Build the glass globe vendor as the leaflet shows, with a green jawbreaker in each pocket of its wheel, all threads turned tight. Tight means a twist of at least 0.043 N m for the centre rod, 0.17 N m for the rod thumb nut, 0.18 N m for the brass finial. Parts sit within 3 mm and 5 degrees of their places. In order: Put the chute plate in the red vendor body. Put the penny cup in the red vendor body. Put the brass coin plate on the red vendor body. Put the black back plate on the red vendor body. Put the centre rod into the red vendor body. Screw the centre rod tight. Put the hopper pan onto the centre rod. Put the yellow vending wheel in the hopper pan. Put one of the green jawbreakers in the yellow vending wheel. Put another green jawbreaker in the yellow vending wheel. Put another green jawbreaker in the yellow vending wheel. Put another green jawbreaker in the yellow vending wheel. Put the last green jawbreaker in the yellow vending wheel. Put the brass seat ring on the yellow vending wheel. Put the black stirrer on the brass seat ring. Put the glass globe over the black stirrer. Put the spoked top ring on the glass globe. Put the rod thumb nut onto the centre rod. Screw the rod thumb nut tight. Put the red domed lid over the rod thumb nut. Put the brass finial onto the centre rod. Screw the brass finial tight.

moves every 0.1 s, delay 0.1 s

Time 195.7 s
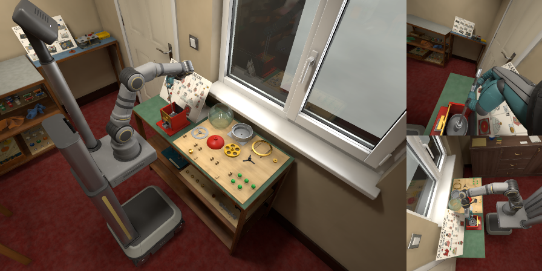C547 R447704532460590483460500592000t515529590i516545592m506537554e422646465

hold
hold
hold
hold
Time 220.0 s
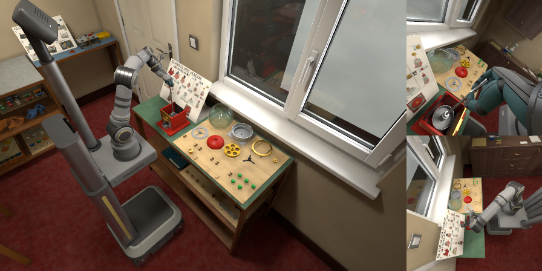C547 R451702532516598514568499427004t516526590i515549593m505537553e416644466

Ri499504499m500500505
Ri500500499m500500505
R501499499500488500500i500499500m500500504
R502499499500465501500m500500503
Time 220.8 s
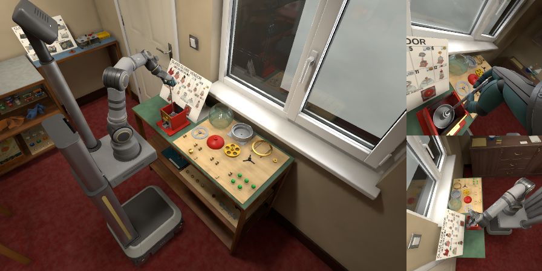C547 R451703532501598520599502487008t515525590i515554592m506537562e401638451

R503497500502436498500
R505496501503441498500
R505496501503444498500
R505497502503445499500
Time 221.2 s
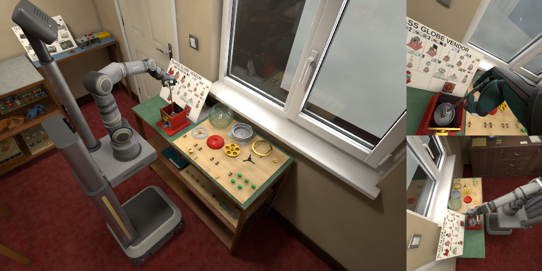C547 R450703532489598517589502546008t515525590i515554592m506537562e394638444

R505498502502444500500
R504499502502441500500
R503498503502436500500
R501498504502431500500
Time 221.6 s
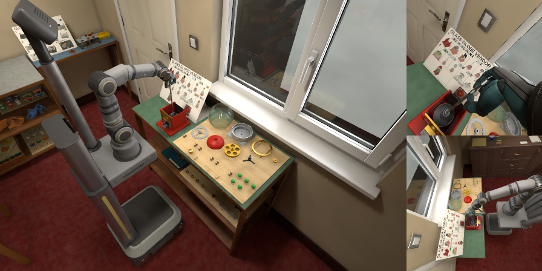C547 R451702532481598508546502589008t515525590i515554592m506537562e402638447

R501498504502426501500
R500499503502423501500
R500500502501422502500t500504500i501495500
R499500501500422502500
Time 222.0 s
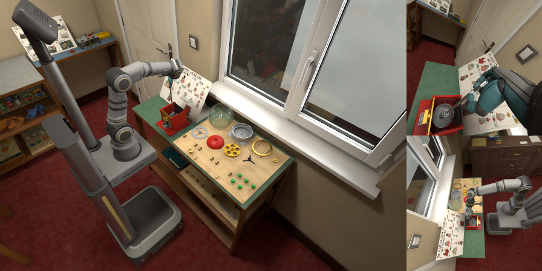C547 R451702533481598493469501595008t515525590i515554592m506537562e418643460

R500501500500435502500i501495500
R500501499500457502500t500497500i501495500
Ri500495500
Ri500495500
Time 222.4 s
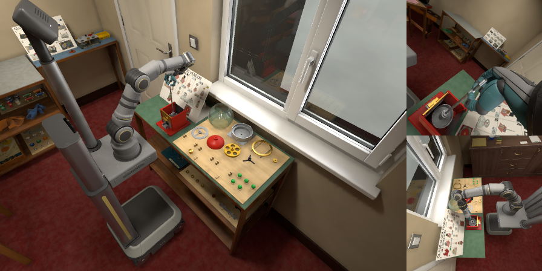C547 R451702532488598483416500555003t515526590i516547592m506537562e428652471

R501499499500510500500t500500499i500499499
R502500499500535500500t500504498i501497497m500500499
R502499498500557500500t500507497i501494495m500500497
R502499497500570500500t501509497i502492495
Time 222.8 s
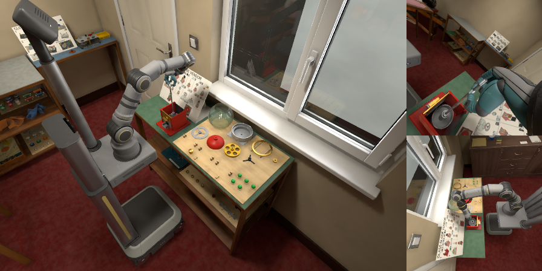C547 R451702533485598485427500569001t515527589i516545591m506537561e424647466

R502499497500575500500t501507498m500500497
R502499496501577501500t501508497i500492496m500500497
R501499496501576501500t502508497
R500499496501573500500t503508497i497493496m500500497
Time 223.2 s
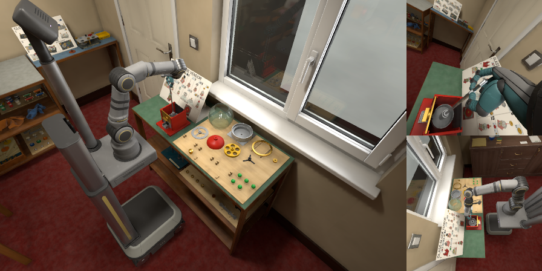C547 R451702533479598499499501600000t513529589i521543591m506537557e408639452

R500499497501568500500t504508497i497492495
R499499498502562499500
R500499498502558499500m500500498
R498499498502555499500
